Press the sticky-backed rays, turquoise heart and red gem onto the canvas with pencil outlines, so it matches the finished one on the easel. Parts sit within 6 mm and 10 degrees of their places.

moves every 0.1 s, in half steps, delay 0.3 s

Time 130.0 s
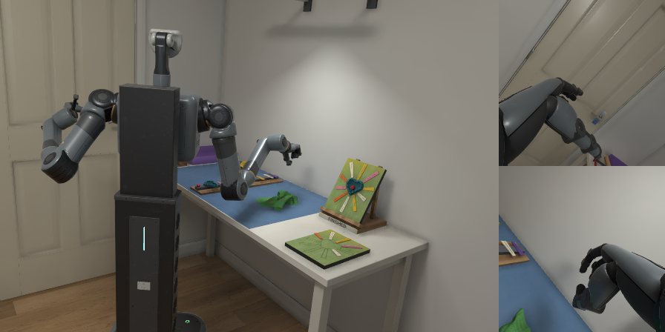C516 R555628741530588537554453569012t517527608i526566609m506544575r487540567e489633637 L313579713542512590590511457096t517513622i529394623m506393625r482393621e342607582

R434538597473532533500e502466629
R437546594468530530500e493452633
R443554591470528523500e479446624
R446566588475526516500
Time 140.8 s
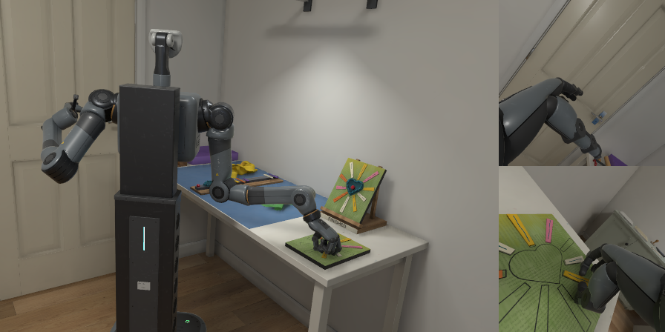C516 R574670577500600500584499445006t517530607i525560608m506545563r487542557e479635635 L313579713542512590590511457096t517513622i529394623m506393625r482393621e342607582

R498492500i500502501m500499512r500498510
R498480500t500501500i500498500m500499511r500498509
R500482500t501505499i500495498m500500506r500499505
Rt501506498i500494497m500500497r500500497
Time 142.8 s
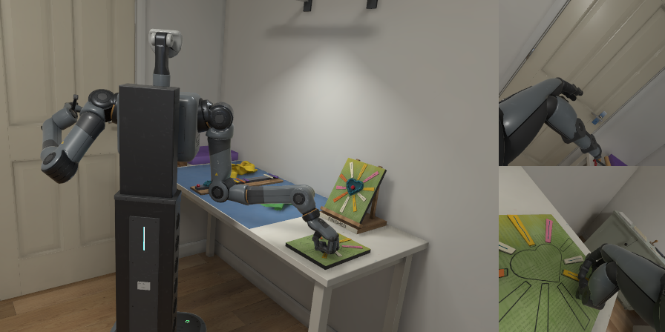C516 R574669577501600499584499445000t517539606i524550607m506544575r487540566e479635635 L312579714542512590590510457096t517513622i529394623m506393625r482393621e342607582

R498518502m500500497r500500497
R498504502m500500497r500500497
R498488502i500496499
R500476502t501500500i500501500m500499500r500500501
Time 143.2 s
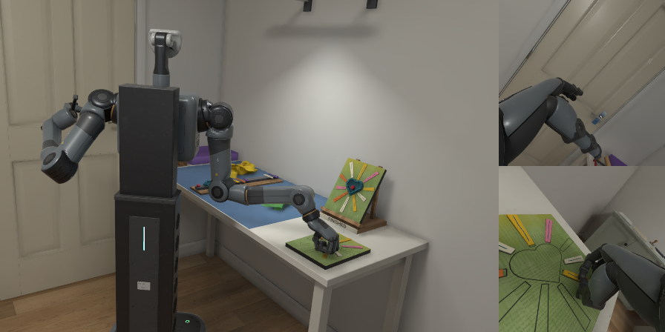C516 R574669576501600499584499445000t517539605i524549607m506544570r487540562e479635635 L312579713542512590590510457096t517513622i529394623m506393625r482393621e342607582

R501462504t500492502i501510501m500500504r500500504
R501446514500496500500t500487502i501516501m500500506r500500506
R504428528500492500500t500488502i501514501r500500505
R508416554500488498500
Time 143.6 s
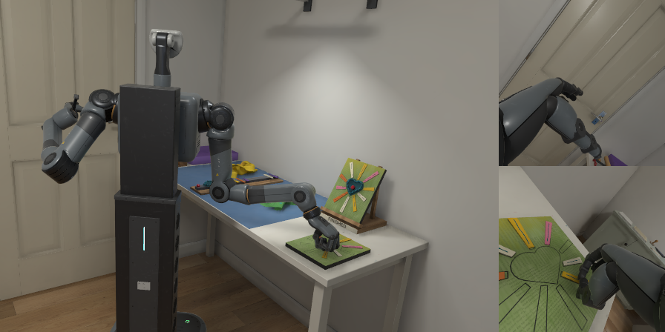C516 R574665577500600500584500445000t517538607i524552608m506543570r487540562e479635635 L313579713542512590590511457096t517513622i529394623m506393625r482393621e342607582

R512410579499482494500t500497499
R513412595496478491500t500499499m500500501
R514420606495476489500
R515432609497476486500
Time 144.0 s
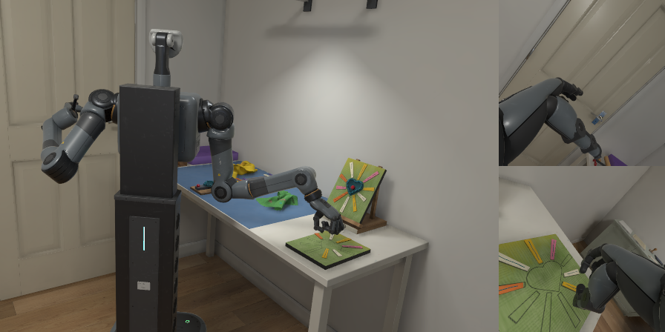C516 R576648588502600499588498453012t517527608i526566609m506544574r487540567e481635638 L313579713542512590590511457096t517513622i529394623m506393625r482393621e342607582

R514440616498474482500
R512446618498474480500e483494551
R511452621500476482500e487486577
R511456621500476484500e491476598
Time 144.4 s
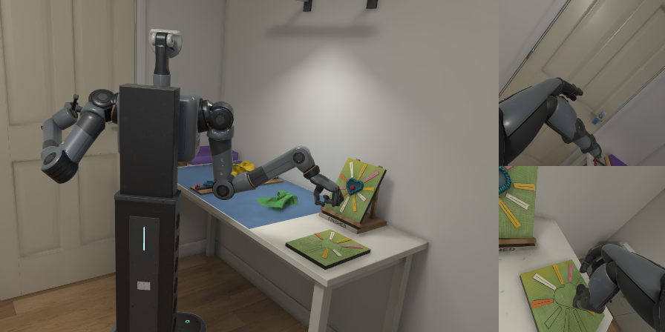C516 R579632612513599497595486470012t517526607i526566609m506543575r487540567e480634645 L313579713542512590590511457096t517513622i529394623m506393625r482393621e342607582

R510460625501476485500e488478574
R507466623502476491500e488484546
R505470624503476495500
R502474625504476499500
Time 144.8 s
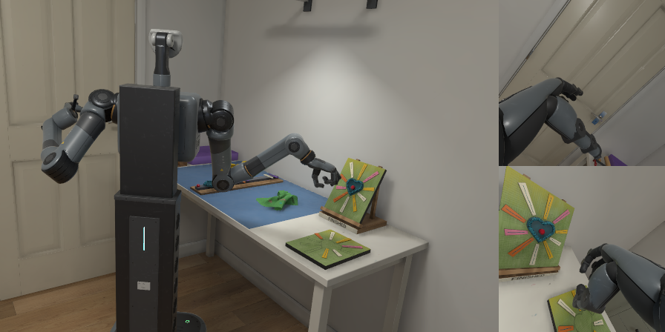C516 R582623638526597500596474488012t517526607i526566609m506543575r487540567e477631662 L313579713542512590590510457096t517513622i529394623m506393625r482393621e342607582

R498476628504478499500e503498505
R493480631504478499500e509514467
R487488626504478501500e507510476
R479494626504478501500e497496507
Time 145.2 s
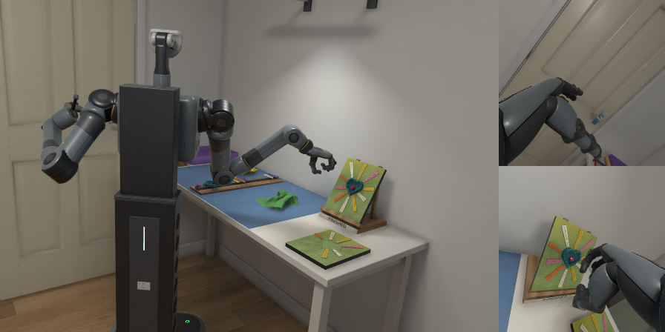C516 R583617666527596507596473504012t517526607i526566609m506543575r487540567e476628668 L313579713542512590590511457096t517513622i529394623m506393625r482393621e342607582

R473494627504480501500e497498507
R465500627504480501500e501502494
R456506623504482501500e503506485
R448510616504484501500e512512471
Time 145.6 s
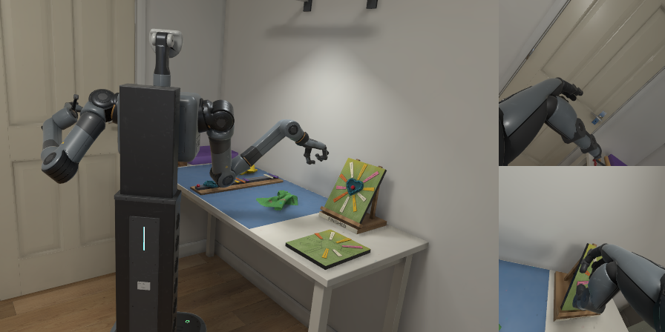C516 R579615694525596513595473518012t517526607i526566609m506543575r487540567e476629666 L313579713542512590590511457096t517513622i529394623m506393625r482393621e342607582

R441514612505484503500e527514457
R430522606505486503500e536512453
R422528602503488505500e542508458
R416532593498488511500e551498470
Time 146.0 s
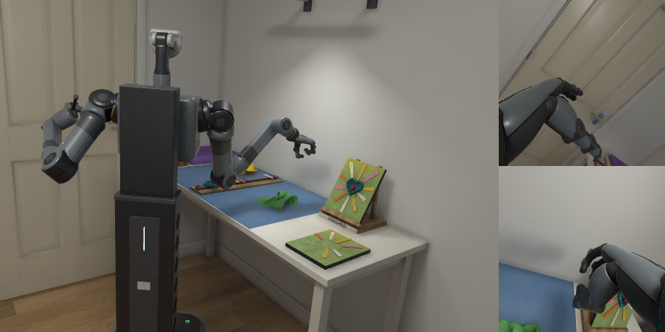C516 R568617720522596518592473529012t517526607i526566609m506543575r487540567e479631661 L313579713542512590590511457096t517513622i529394623m506393625r482393621e342607582

R411534588495490513500e547492491
R407540580491492514500e536488512
R404542573487492515500e506490534
R400544568485494514500e489490541
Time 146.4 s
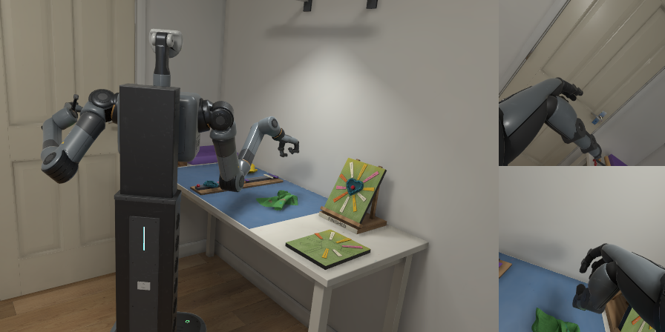C516 R550623741515597519591479537012t517526607i526566609m506544575r487540567e489631655 L313579713542512590590511457096t517513622i529394623m506393625r482393621e342607582

R397548562484496512500e490488537
R395554554486496509500e485490532
R396560550488496509500e488492527
R401568543491498506500e484496522
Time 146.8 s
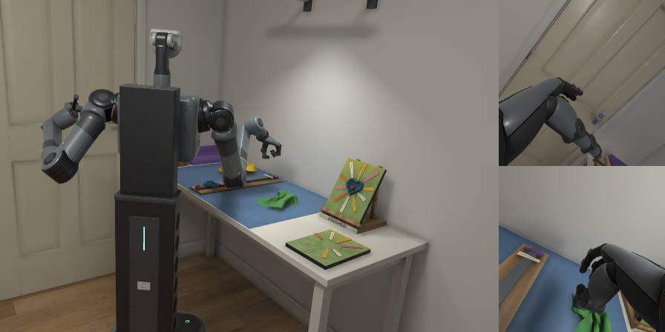C516 R528633755505600508590492542012t517526607i526566609m506544575r487540567e489628663 L313579713542512590590511457096t517513622i529394623m506393625r482393621e342607582

R406572538495498503500e491494516
R420576528497498503500e490498508
R443570519e497498505
R463562510e506500499
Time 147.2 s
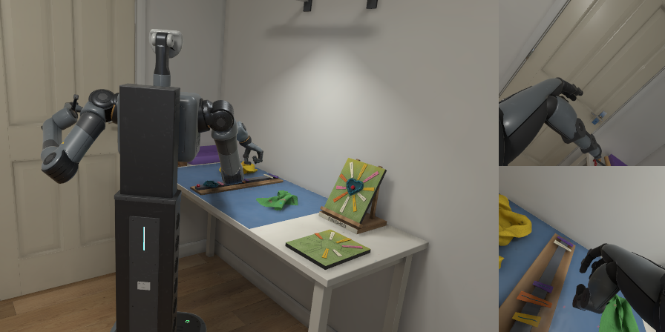C516 R505647765501600501590499544012t517526607i526566609m506544575r487540567e486627668 L313579713542512590590511457096t517513622i529394623m506393625r482393621e342607582

R482548504e507500496
R494532501
R500518500500500500500
hold
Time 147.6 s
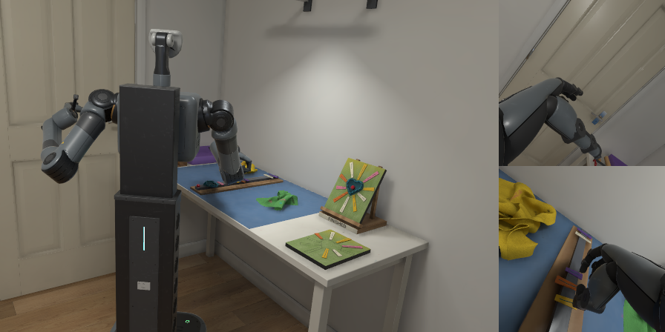C516 R496660768500600500590500544012t517526607i526566609m506544575r487540567e486627668 L313579713542512590590511457096t517513622i529394623m506393625r482393621e342607582

hold
hold
R502510498
R502520498
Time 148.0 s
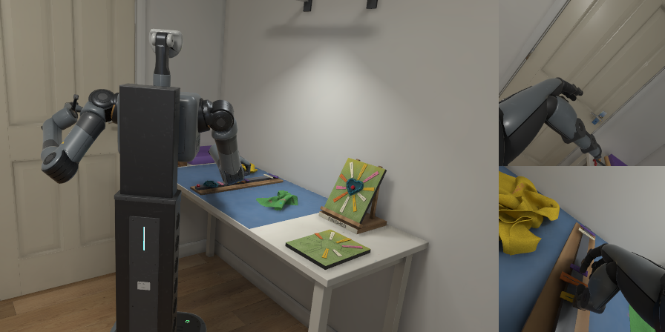C516 R496663768500600500590500544012t517526607i526566609m506544575r487540567e486627668 L313579713542512590590511457096t517513622i529394623m506393625r482393621e342607582

R502520498
R500514500
R500514500
R500512500
hold
